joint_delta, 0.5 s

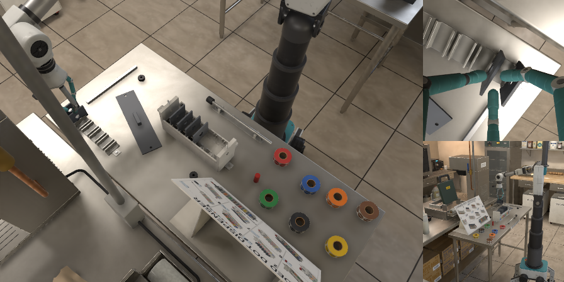R joints 60 62 -72 55 -96 74 -88, 549 -558 88, 0 -1 -100, -19 -98 0, 21, tips 0 -17 199, 14 9 199, -15 8 200. Torso joints 538. Base. Camera 871 145 998, -43 -23 -88, -49 87 1

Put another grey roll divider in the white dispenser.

R477486498478504473490501t500500500i500500500m500500500 B500500500
